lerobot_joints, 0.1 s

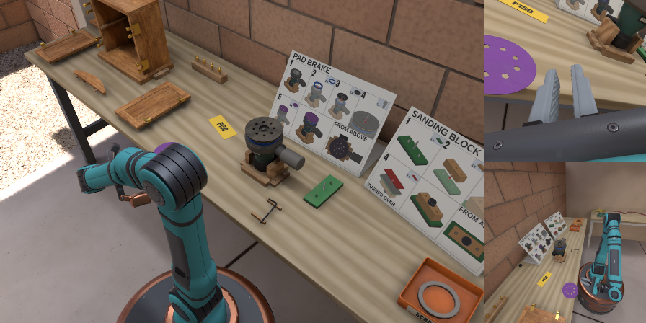R joints -87 -8 137 -68 100 -86, 281 320 65, 89 -42 -17, -23 -75 62, 15. Base. Camera -327 -559 1084, 54 45 -71, 60 -80 -5
{"j1.pos": -87.0, "j2.pos": -8.4, "j3.pos": 137.4, "j4.pos": -68.0, "j5.pos": 100.4, "j6.pos": -86.2, "grip.pos": 13, "forward.pos": 0.0, "left.pos": 0.0, "turn_left.pos": 0.0}

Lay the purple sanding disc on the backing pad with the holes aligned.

{"j1.pos": -88.3, "j2.pos": -7.0, "j3.pos": 138.1, "j4.pos": -75.4, "j5.pos": 98.4, "j6.pos": -108.7, "grip.pos": 13, "forward.pos": 0.1, "left.pos": 0.1, "turn_left.pos": 0.0}
